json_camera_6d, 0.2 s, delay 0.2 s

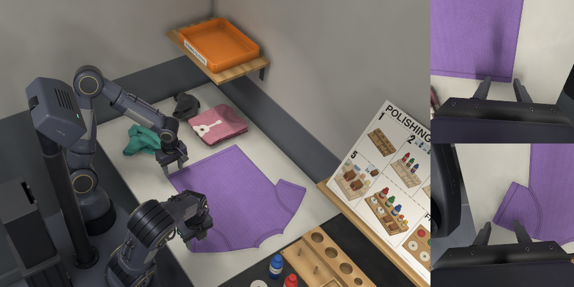R -64 331 1578, 2 68 73, 83 -42 37, 50. L -161 102 1797, 1 68 73, -84 41 -37, 50. Base. Camera 1404, 3 -70 -72
{"right": {"position": [-0.064, 0.331, 1.578], "rotation": [-0.559, -0.602, 0.571, 0.829, -0.420, 0.369], "gripper": 0.050}, "left": {"position": [-0.161, 0.102, 1.797], "rotation": [0.550, 0.608, -0.573, -0.835, 0.409, -0.368], "gripper": 0.050}, "base": [0.000, 0.000, 0.000]}

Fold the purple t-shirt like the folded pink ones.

{"right": {"position": [-0.065, 0.334, 1.580], "rotation": [-0.555, -0.603, 0.572, 0.831, -0.417, 0.367], "gripper": 0.050}, "left": {"position": [-0.162, 0.105, 1.800], "rotation": [0.553, 0.606, -0.572, -0.833, 0.412, -0.369], "gripper": 0.050}, "base": [0.000, 0.000, -0.001]}
